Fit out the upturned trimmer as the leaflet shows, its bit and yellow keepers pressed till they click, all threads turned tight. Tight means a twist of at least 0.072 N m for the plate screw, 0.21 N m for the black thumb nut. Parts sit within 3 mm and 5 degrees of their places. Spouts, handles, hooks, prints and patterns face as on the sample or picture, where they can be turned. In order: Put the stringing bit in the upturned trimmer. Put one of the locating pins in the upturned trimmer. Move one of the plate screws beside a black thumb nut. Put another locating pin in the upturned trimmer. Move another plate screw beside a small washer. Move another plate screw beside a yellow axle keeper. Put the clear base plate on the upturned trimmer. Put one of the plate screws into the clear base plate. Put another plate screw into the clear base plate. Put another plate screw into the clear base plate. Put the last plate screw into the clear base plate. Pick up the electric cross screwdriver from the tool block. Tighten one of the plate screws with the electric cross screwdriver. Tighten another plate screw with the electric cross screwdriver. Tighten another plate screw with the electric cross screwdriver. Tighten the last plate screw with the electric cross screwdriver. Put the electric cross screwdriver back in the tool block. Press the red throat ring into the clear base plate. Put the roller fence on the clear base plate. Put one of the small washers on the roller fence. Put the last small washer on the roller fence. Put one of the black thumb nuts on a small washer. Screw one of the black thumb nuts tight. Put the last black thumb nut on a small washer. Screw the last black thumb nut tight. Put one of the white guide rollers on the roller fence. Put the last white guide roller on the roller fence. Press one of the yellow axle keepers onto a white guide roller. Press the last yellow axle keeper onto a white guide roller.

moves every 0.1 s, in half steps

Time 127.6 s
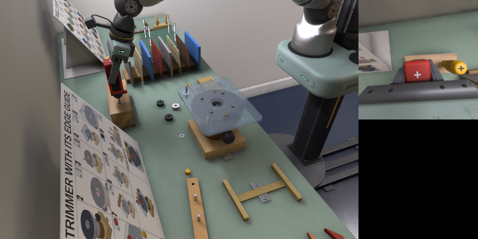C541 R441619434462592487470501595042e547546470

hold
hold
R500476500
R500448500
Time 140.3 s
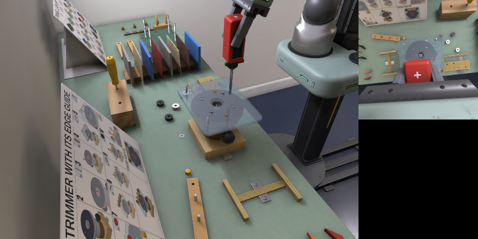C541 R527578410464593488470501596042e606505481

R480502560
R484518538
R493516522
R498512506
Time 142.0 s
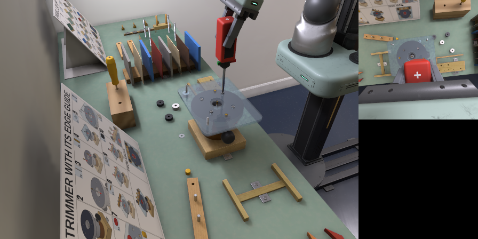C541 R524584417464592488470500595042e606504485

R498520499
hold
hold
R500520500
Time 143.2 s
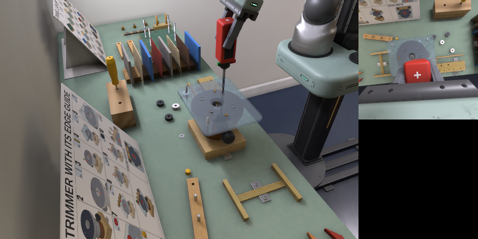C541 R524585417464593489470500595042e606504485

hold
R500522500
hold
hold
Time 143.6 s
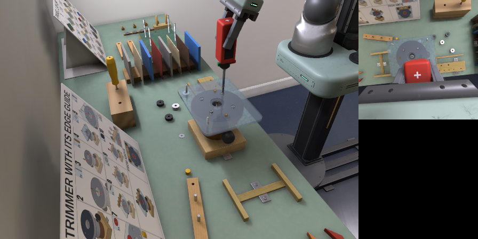C541 R524585417464592488470500595042e606504485

hold
hold
hold
hold
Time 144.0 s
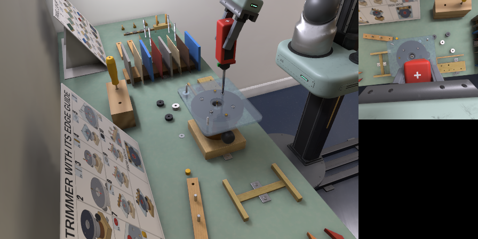C541 R524586417464592488470500595042e606504485

hold
hold
hold
R500520500
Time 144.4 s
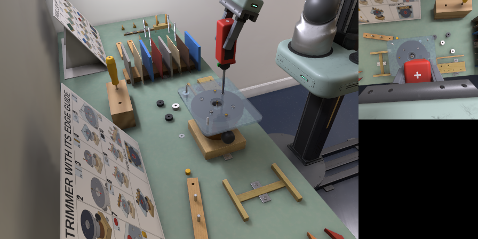C541 R524586417464592488469500595042e606504485

hold
hold
hold
hold
R499506502
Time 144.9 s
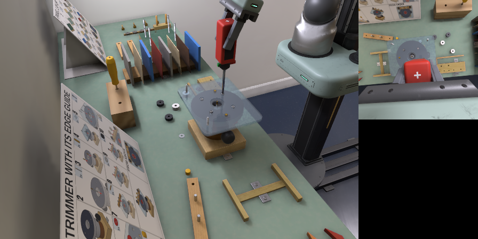C541 R524586417464592488469500595042e606504485

R498492499
R496474495
R494458485
R481450458
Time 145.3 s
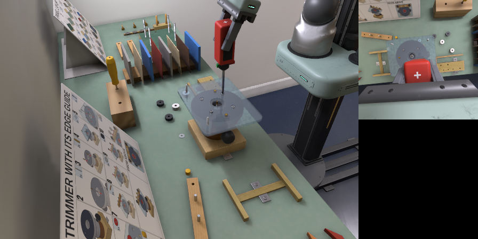C541 R522585415466594491469498595042e605505483

R470444430
R470480424e472524438
R466504429
R477510447
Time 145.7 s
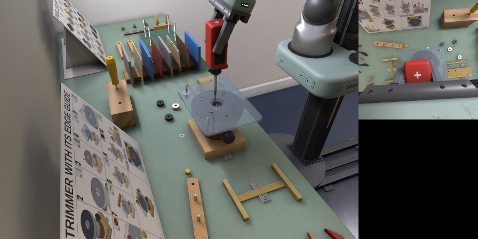C541 R515579399465593489470500596042e599510471

R486514469
R494514485
R498510496
hold
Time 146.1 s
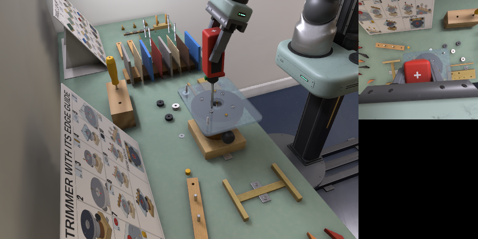C541 R514582396464593489470500596042e596512467

hold
hold
R502506501
R500512500
R500514500
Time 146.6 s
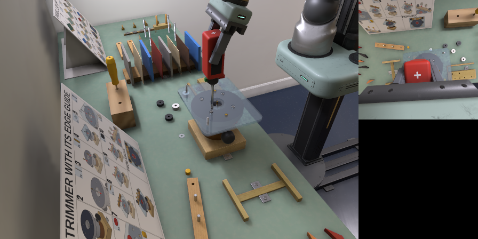C541 R514584396464593489470500596042e596512467

R500516500
R502514501
R502518501
hold
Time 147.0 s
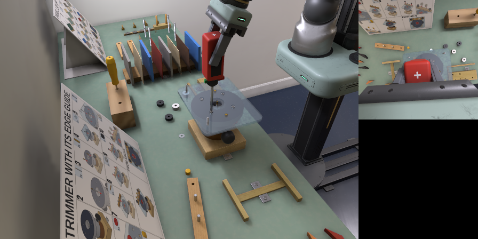C541 R514584396464592488470501596042e596512467

R501520498
hold
hold
R500520500
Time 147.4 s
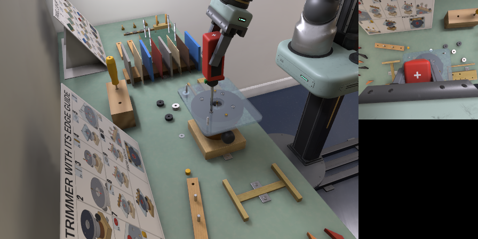C541 R514584396463592488470500596042e596512467

hold
hold
R500520500
hold
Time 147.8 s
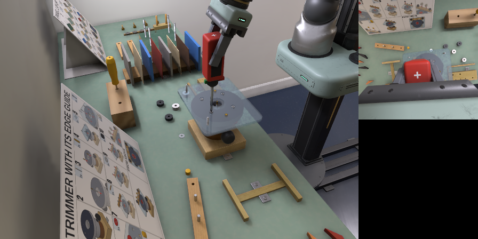C541 R514585396463592488470501596042e596512467

R500520500
hold
R500520500
hold
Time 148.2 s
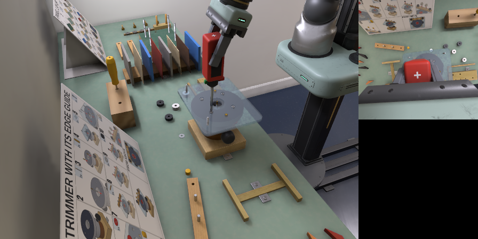C541 R514585396463592488470501596042e596512467

hold
R500520500
R500520500
hold
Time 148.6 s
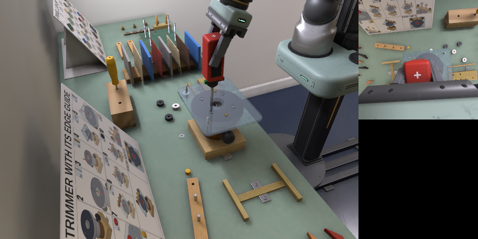C541 R514585396463592488470501596042e596512467

R501520498
hold
R500522500
hold
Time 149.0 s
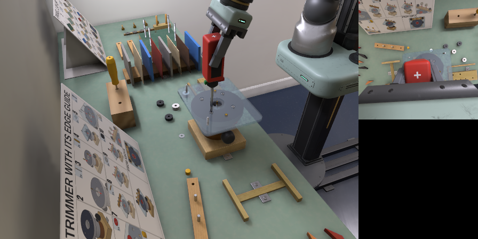C541 R514585396463592488470500595042e596512467

hold
hold
R500520500501500498500
R500520500
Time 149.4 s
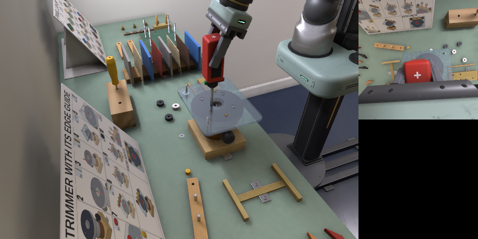C541 R514586396463592488470500595042e596512467

R500518500
hold
hold
hold
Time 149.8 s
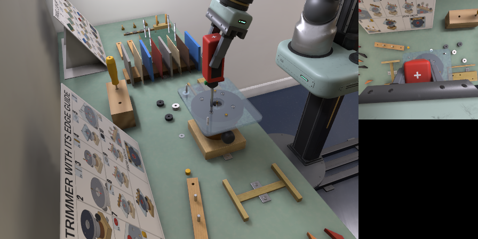C541 R514586396463592488469500595042e596512467

R500520500
hold
hold
hold
R500504500
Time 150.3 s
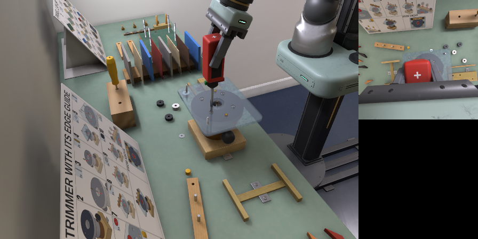C541 R514586396463592488469500595042e596512467

R496488502
R480474510
R457464523
R426460541
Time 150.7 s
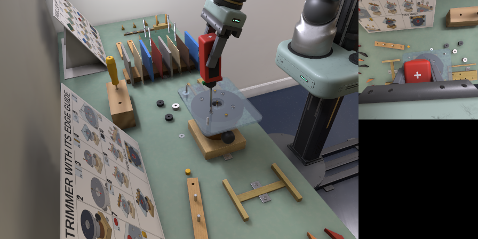C541 R510584397467594487469502595042e593513467

R409476554
R406502547
R405504549
R404504550
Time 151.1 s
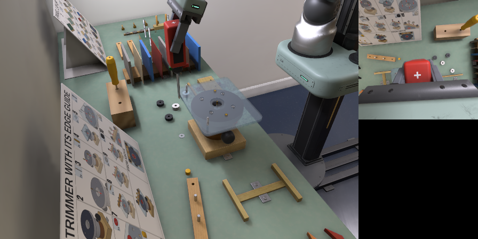C541 R489581409464593489470500595042e583517467

R405508549
R407512550
R408514548
R409522547
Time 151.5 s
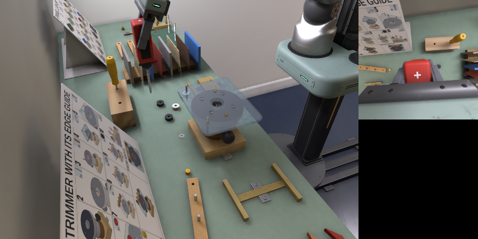C541 R468584420464593489470500595042e569525468

R412528546
R415536546
R421542541
R437540533
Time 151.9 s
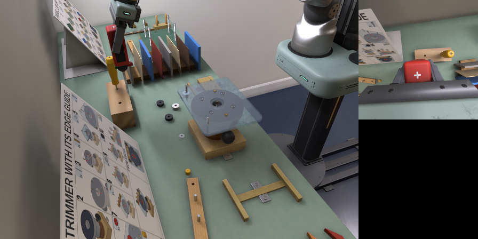C541 R449592430464593489470500595042e554538470

R456534524
R476520512
R489512504
R496504502
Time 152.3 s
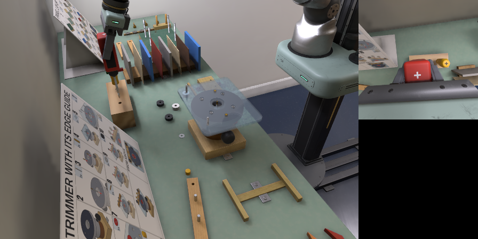C541 R442598433464593489470500595042e548545471

hold
hold
R503498500
hold
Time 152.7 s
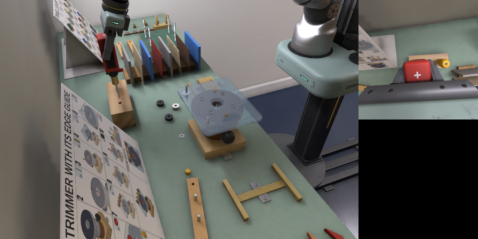C541 R442598433464593489470500595042e548545471

hold
R500508500
R500520500
R500524500
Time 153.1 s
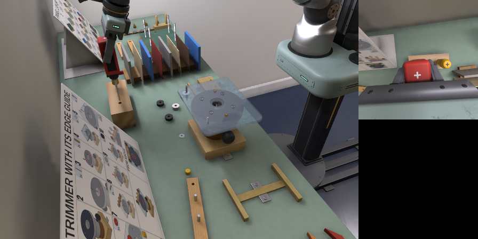C541 R442601433464593489470500595042e548545471

R503524500
R503532500
R502542501
R500550500
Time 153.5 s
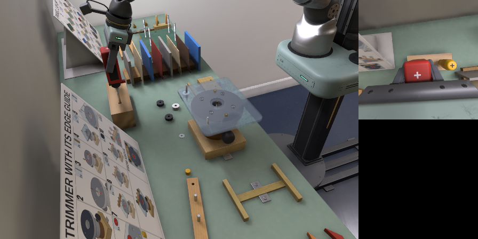C541 R442610433464592489470500595042e548545470

R500548500
R503540500
R503528500
R502514501
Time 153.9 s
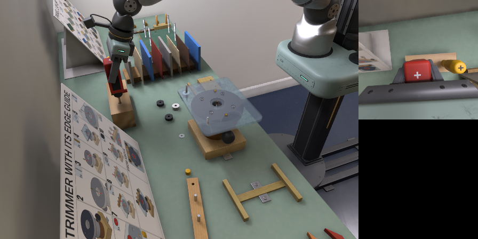C541 R442618433463592489470500595042e547547470

R500504500
hold
hold
R503500500500500500513
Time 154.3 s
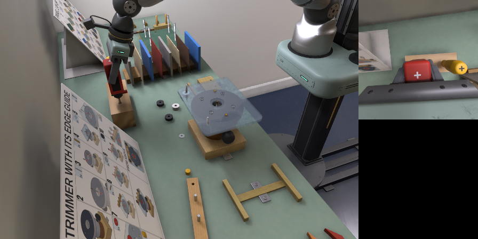C541 R442619433464593489470500595042e547547470

hold
hold
hold
hold
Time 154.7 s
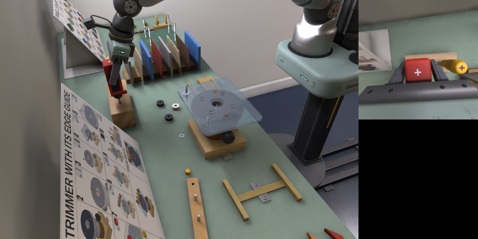C541 R442618433464592489470500595055e547547470

hold
R499476502
R499446502
R500418500
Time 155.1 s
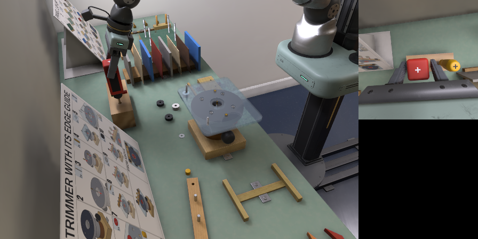C541 R442610433464593489470500595055e547546470

R507408500
R540432500502500504500
R576464503504500511500
R596484503508498516500
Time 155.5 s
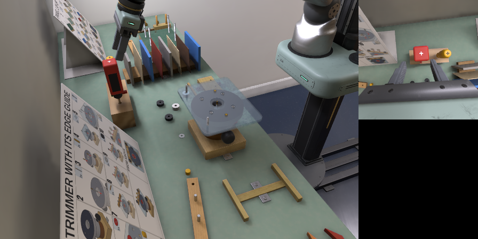C541 R453598434458590491470496595055e558533471

R601494506511498521500
R604500506513500520500
R605502504511500516500
R605506504507500510500
